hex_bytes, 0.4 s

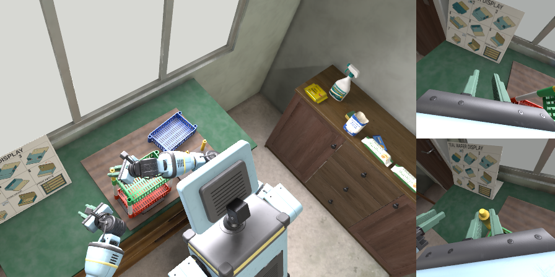R -180 1436 677, -77 63 14, 17 0 98, 18. L -272 1492 519, -67 58 47, 58 1 82, 30. Base. Camera 2545, 14 84 52, 99 -16 0

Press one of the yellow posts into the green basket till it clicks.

80D8047E98008008009EF800800800800800800BA1800800800
